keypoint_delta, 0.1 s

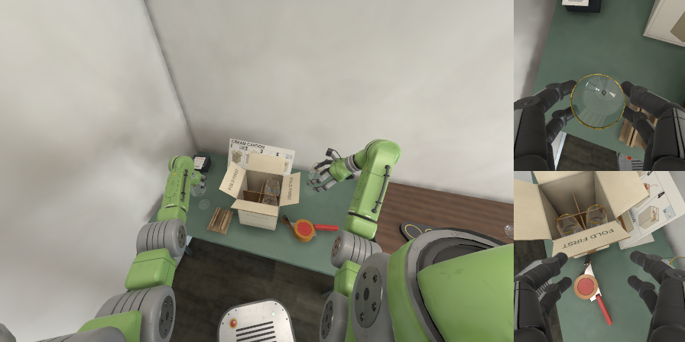R 252 554 460, -50 82 29, 50 -1 86, 78, tips 18 -47 147, 18 47 147, -18 47 147, -18 -47 147. L -328 721 562, -12 92 37, 99 12 1, 53, tips 19 34 146, 18 -35 146, -18 -35 146, -18 37 147. Base. Head -10 48. Camera 943, 0 74 67, 100 0 0

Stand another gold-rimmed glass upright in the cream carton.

R501500503503502509504503498t500500500i500500500m500500500r500500500 L500493500485498501516502501t500490497i500515497m500515497r500483496 B500500500
